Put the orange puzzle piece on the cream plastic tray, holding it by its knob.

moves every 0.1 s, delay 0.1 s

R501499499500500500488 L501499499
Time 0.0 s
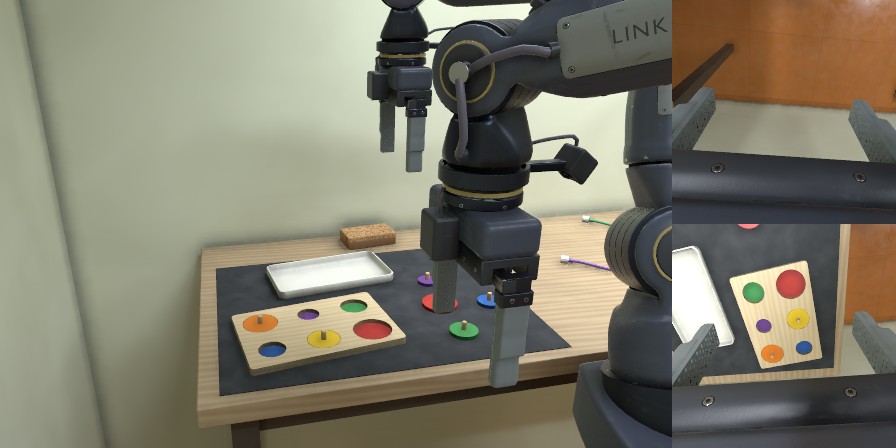C521 R522551445500600500520500402110e599489431 L527570356500600500520500402110e584491306

R497503499
R489508499500500500477
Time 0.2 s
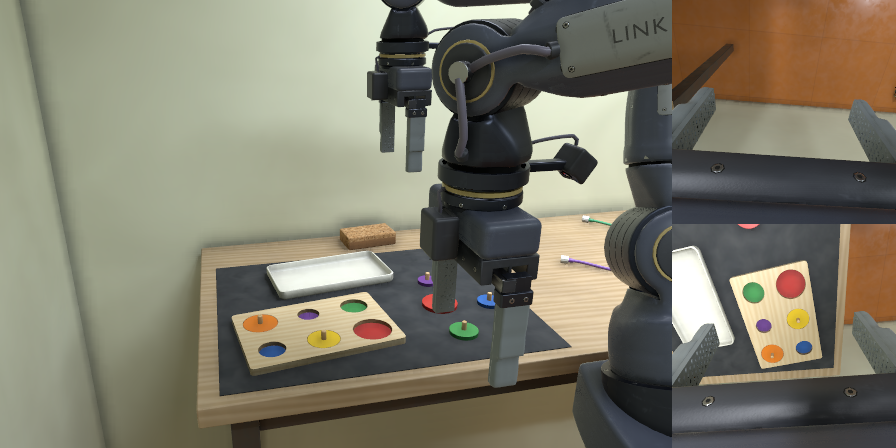C521 R521551445500600500520500402110e599489431 L527570356500600500520500402110e584491306

R478516499
R469522500500500500486
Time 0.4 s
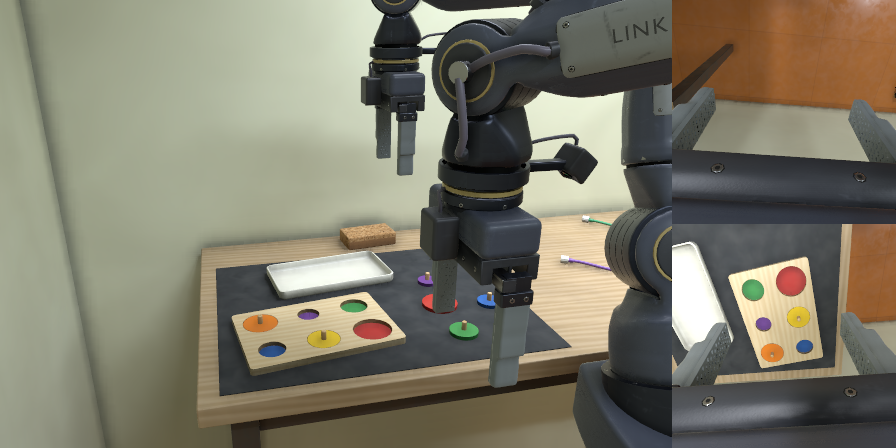C521 R518554445500600500520500402087e596489431 L527570356500600500520500402110e584491306

R464527500
R461530499500500501488
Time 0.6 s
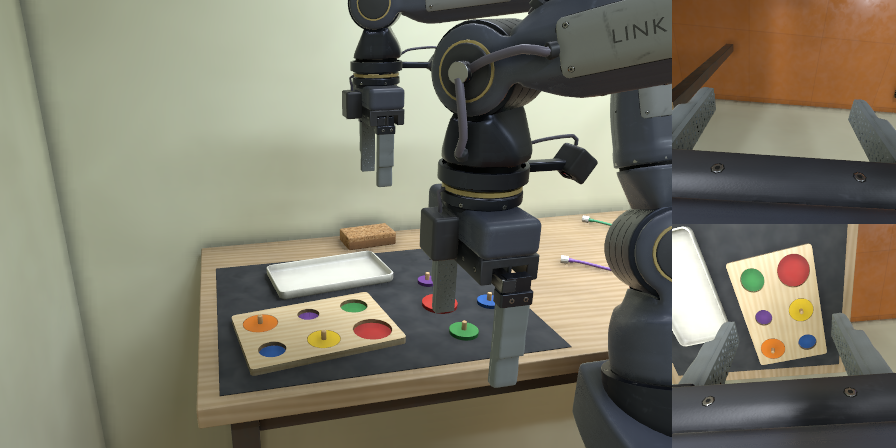C521 R511559445501600500520499402076e590490432 L527570356500600500520500402110e584491306

R461531499
R461532499500500501489
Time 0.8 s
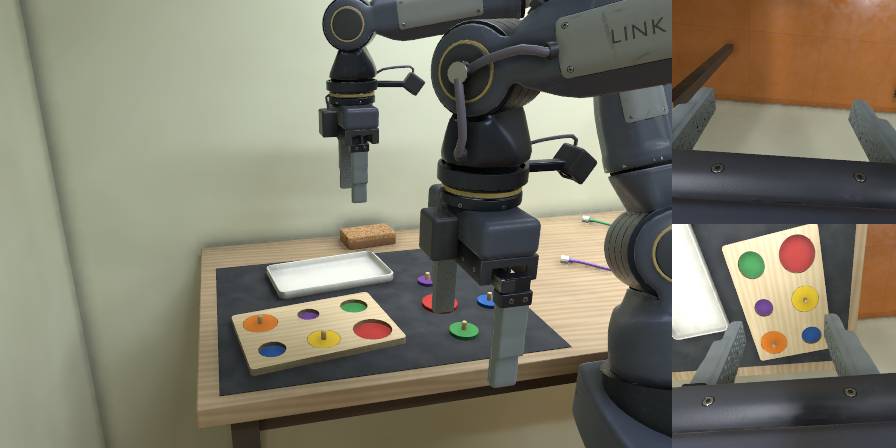C521 R503566445501600499520499402064e581492433 L527570356500600500520500402110e584491306

R462532500
R461534499501500501488
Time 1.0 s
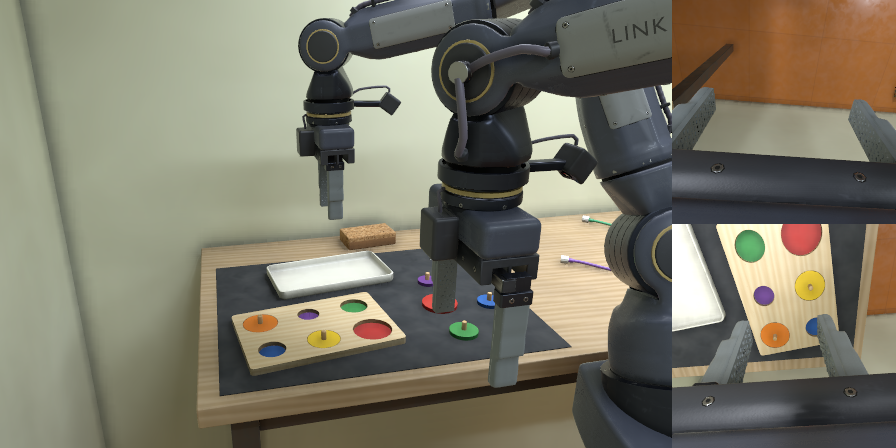C521 R495572445501600499520499402053e572494434 L527570356500600500520500402110e584491306

R462535499
R464536499500500501489
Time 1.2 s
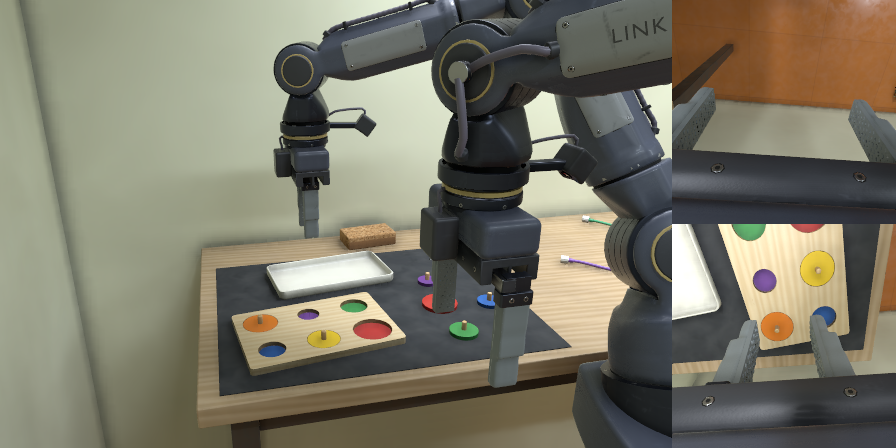C521 R487580445501600500520500402041e563498434 L527570356500600500520500402110e584491306

R466538500
R469538500
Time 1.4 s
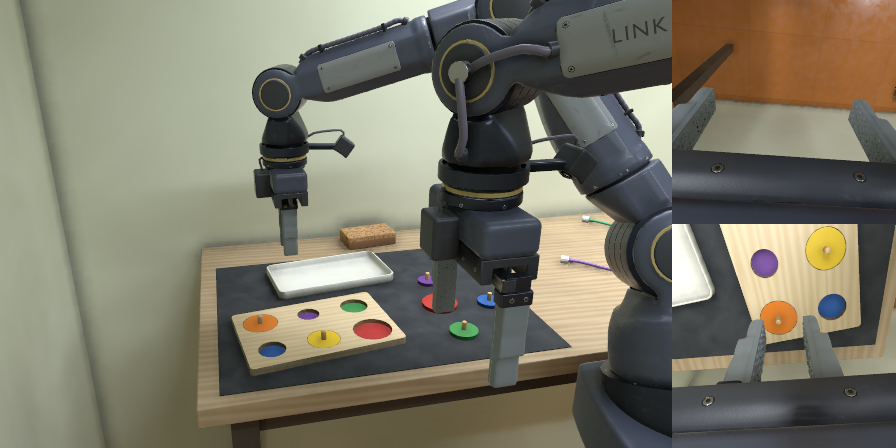C521 R479587446501600500520500402030e555503434 L527570356500600500520500402110e584491306

R475536499
R482534499
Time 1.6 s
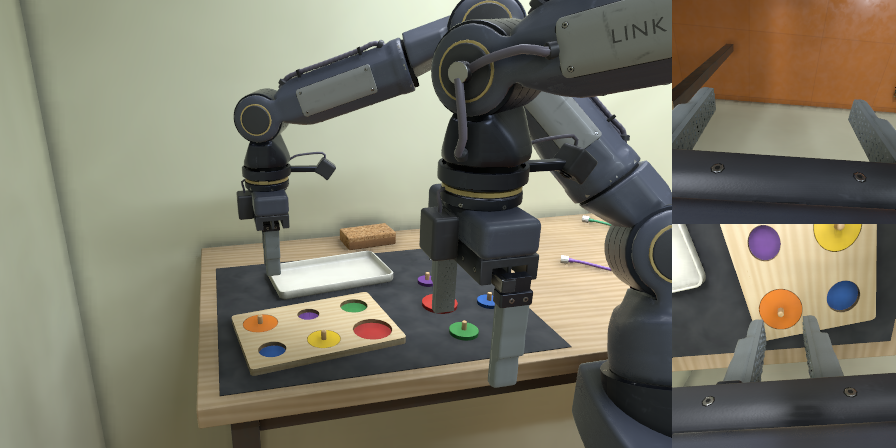C521 R473595446501600500520499402030e547509435 L527570356500600500520500402110e584491306

R489529499
R494520500
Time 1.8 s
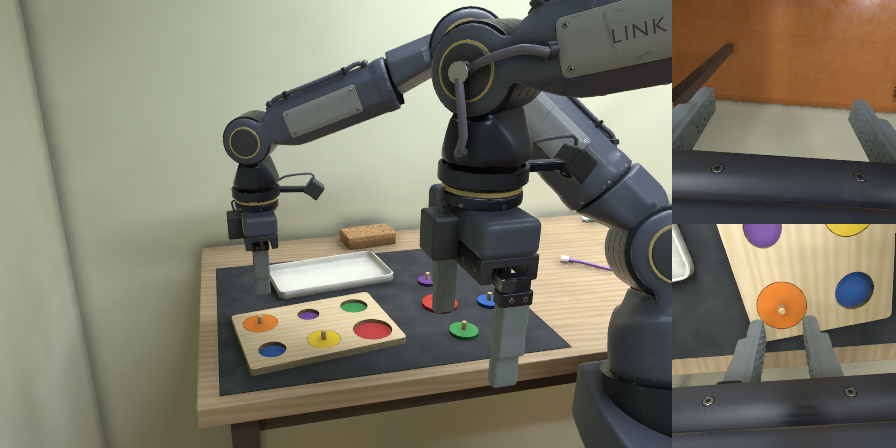C521 R469603446500600500520500402030e542513435 L527570356500600500520500402110e584491306

R498512500
hold
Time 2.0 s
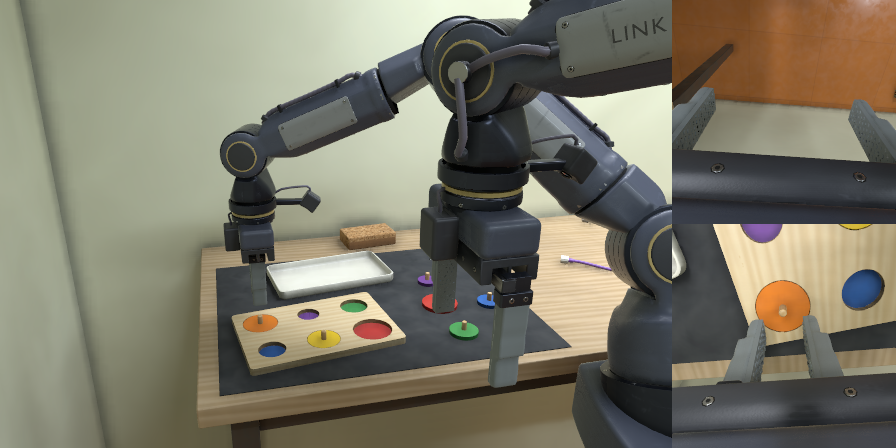C521 R468607446500600500520500402030e540516435 L527570356500600500520500402110e584491306

R502500499
hold
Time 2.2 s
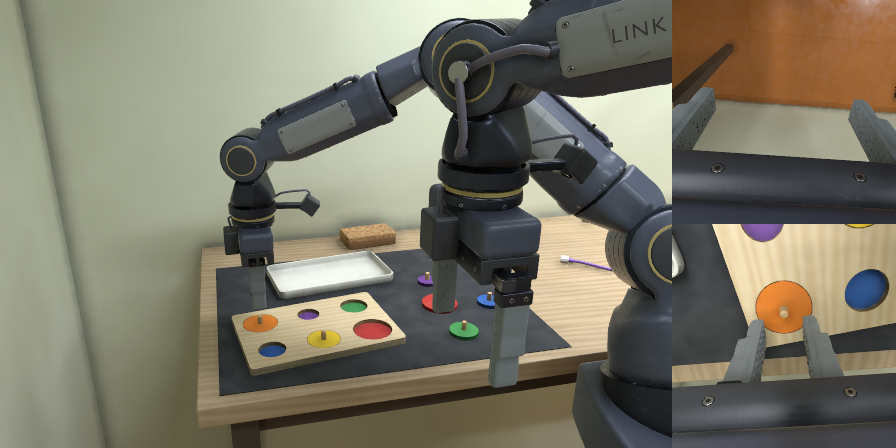C521 R468607446500600500520500402030e539517435 L527570356500600500520500402110e584491306

hold
R501503499
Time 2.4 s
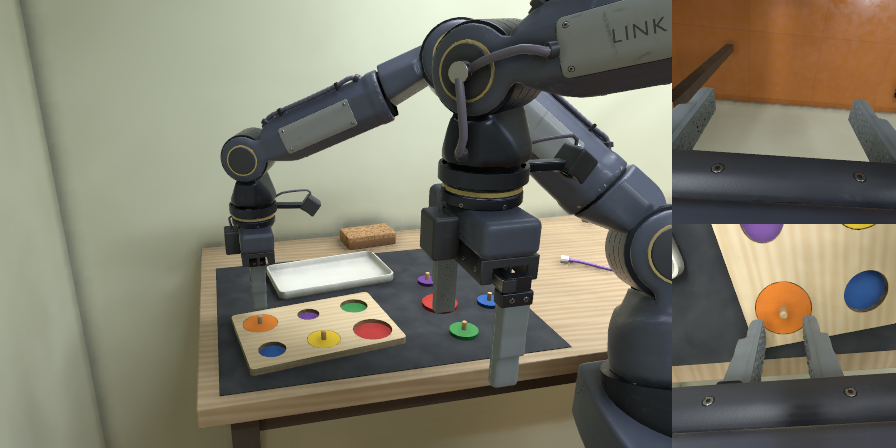C521 R468607446500600500520500402030e539516435 L527570356500600500520500402110e584491306

R501510499
R501516499
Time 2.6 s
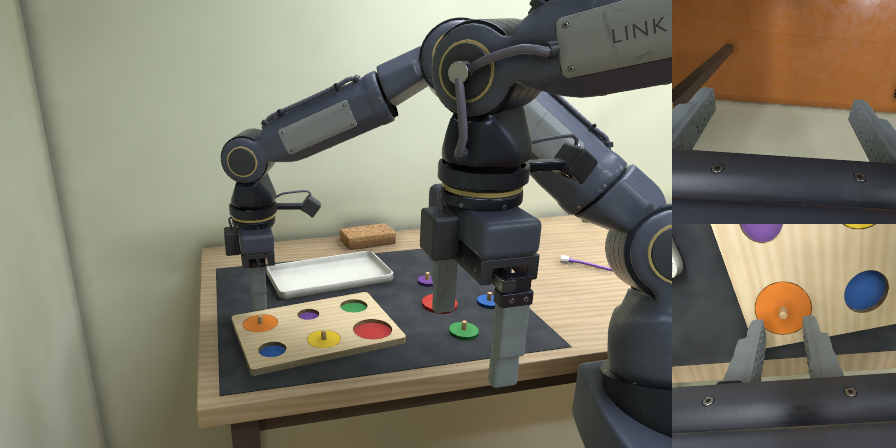C521 R468608446500600500520500402030e539517435 L527570356500600500520500402110e584491306

R501517499
R501514500
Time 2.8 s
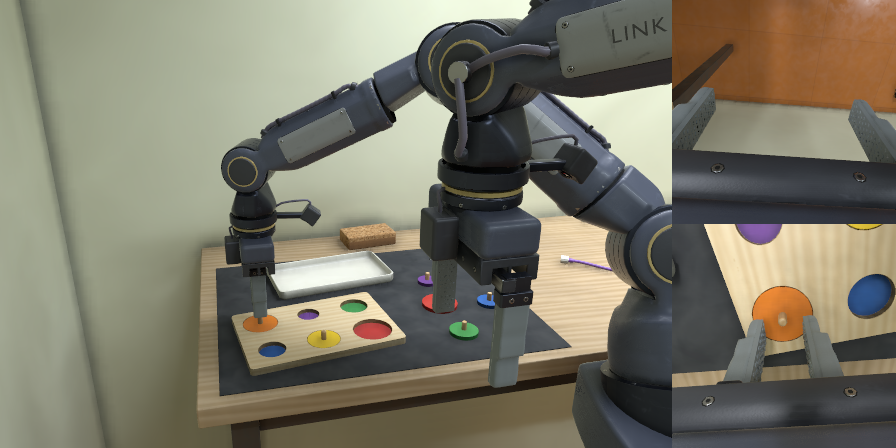C521 R468612446500600500520500402030e538518435 L527570356500600500520500402110e584491306

R501510500
R501506500
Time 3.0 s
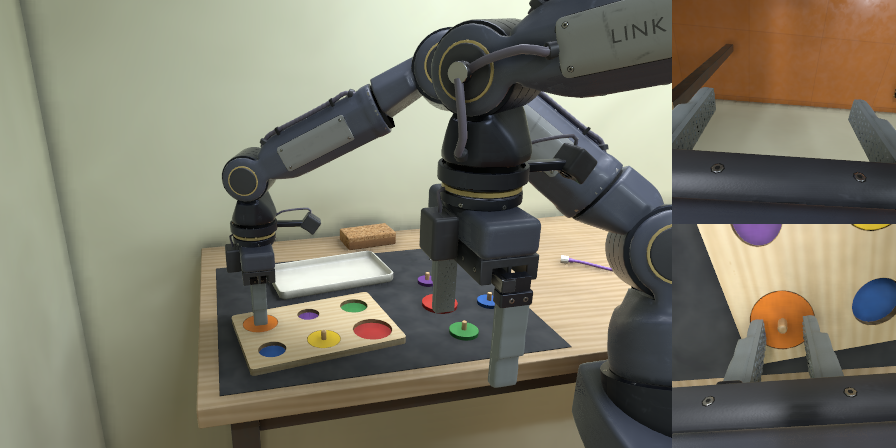C521 R468615446500600500520500402030e537519436 L527570356500600500520500402110e584491306

hold
hold
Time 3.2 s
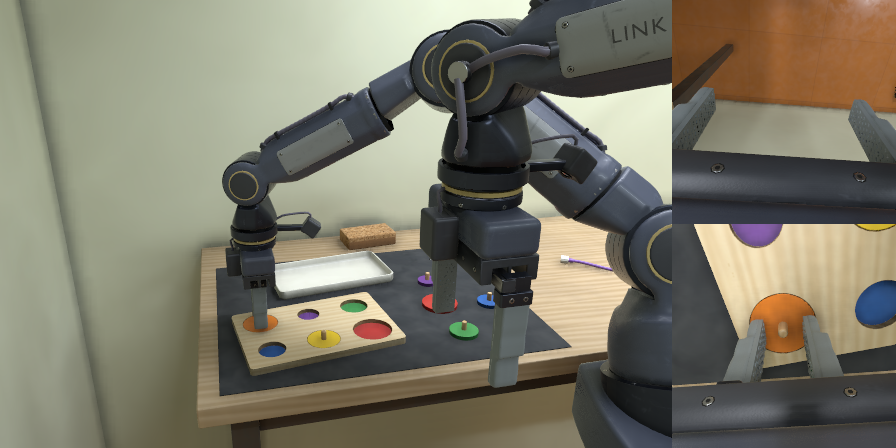C521 R468616446500600500520500402030e537520436 L527570356500600500520500402110e584491306

R501499499500500500470
hold
hold
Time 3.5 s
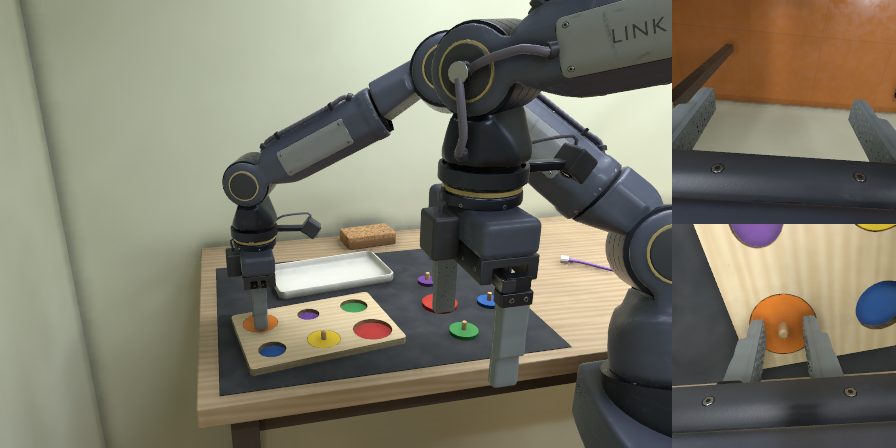C521 R468616446500600500520500402030e537520436 L527570356500600500520500402110e584491306

hold
hold
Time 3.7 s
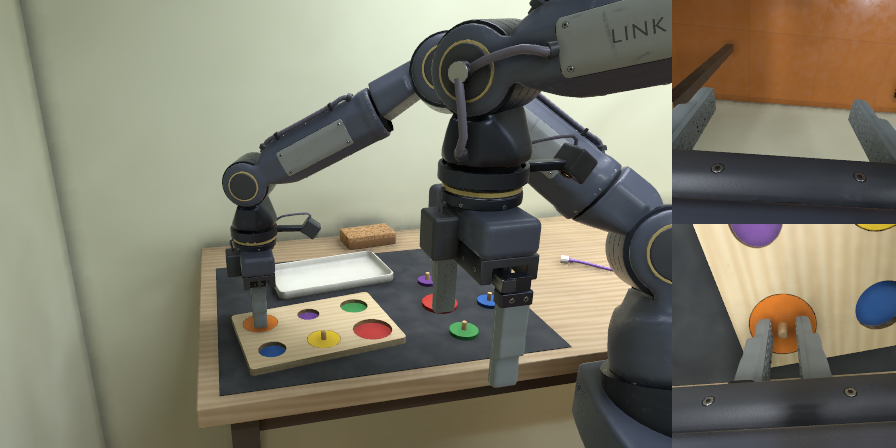C521 R468616446500600500520500402012e537520436 L527570356500600500520500402110e584491306

hold
hold
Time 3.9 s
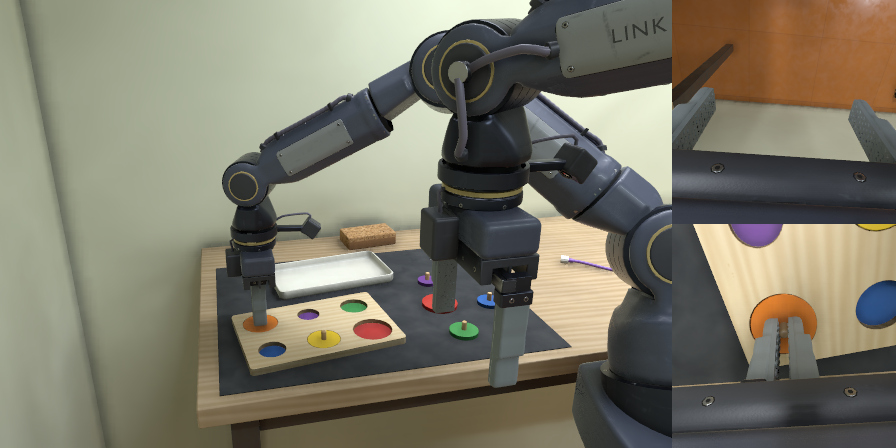C521 R468616446500600500520500402007e537520436 L527570356500600500520500402110e584491306

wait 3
R502498499
R502497499
hold
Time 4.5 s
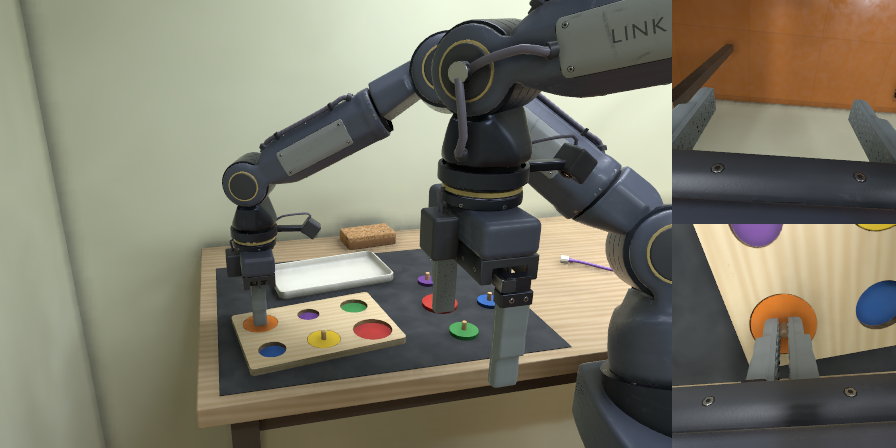C521 R468616446500600500520500402007e537520436 L527570356500600500520500402110e584491306

hold
hold
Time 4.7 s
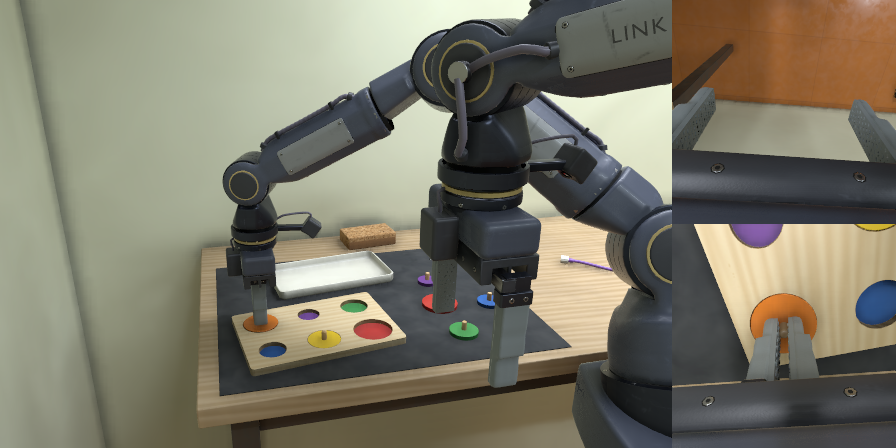C521 R468616446500600500520500402007e537520436 L527570356500600500520500402110e584491306

R502493499
R502486500
R505478505
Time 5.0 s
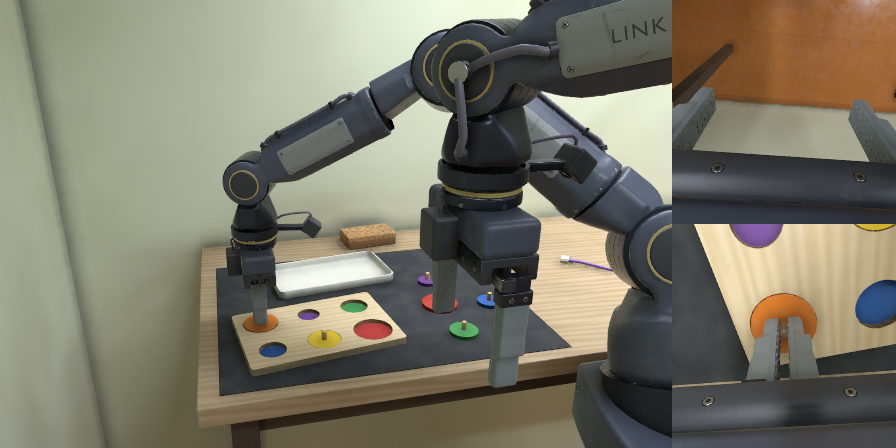C521 R468615446500600500520500402007e537519436 L527570356500600500520500402110e584491306

R509475513
R516477525
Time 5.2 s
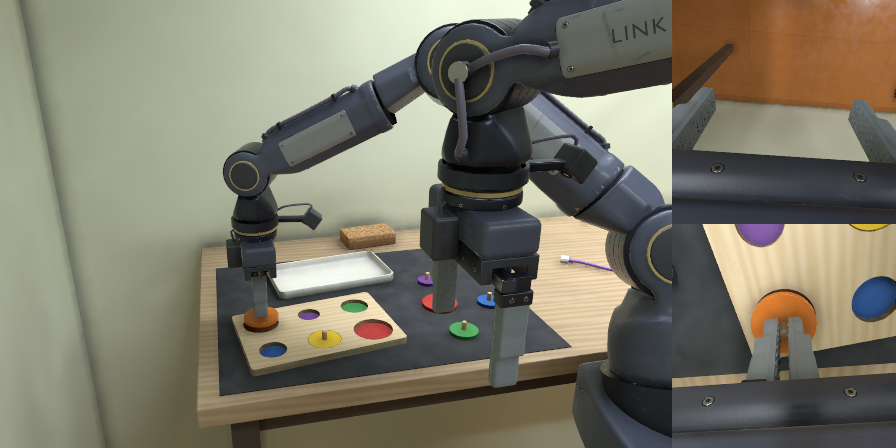C521 R469611446500600500520500402007e539518436 L527570356500600500520500402110e584491306

R522482534
R525486540
